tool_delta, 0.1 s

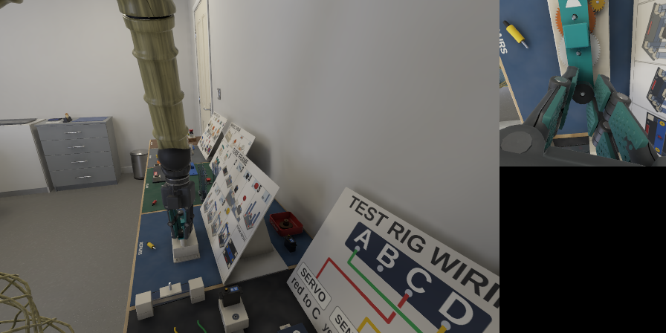R -197 425 630, -1 100 1, 100 1 -7, 22. Camera 520, 0 34 94, 100 -1 0

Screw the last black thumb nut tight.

R497501500500498554491
